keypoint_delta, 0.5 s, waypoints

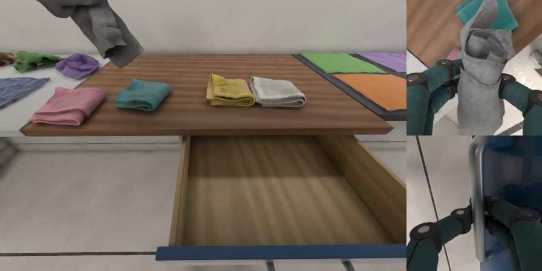R 180 335 -15, 0 80 59, 0 -59 80, 0, tips 0 0 142, 12 3 145, -12 4 144. L -222 -11 347, -7 98 18, 63 18 -75, 13, tips 0 19 144, 12 -11 145, -12 -11 146. Base. Head 0 45. Camera 1037, 0 71 71, 100 0 0

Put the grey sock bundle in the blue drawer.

R499490495500500499500500499t500499500i500501500m500501500 L500500500491497510508502490t500495498i500504499m500505498 B500500500
